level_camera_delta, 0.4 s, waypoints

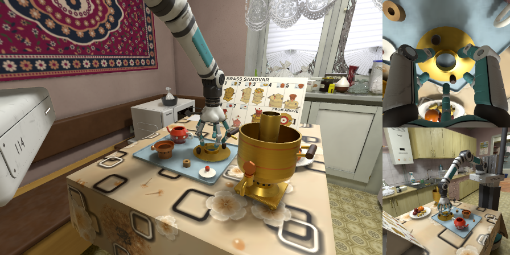R 79 317 696, -1 100 0, 82 1 57, 80, tips 0 -48 147, 46 -15 146, 28 39 146, -28 39 147, -45 -15 146. Base. Camera 1135, -1 35 94, 100 3 0

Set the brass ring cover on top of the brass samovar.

R500502500501500500501t500500500i500500500m500500500r500500500l500500500 B500499500
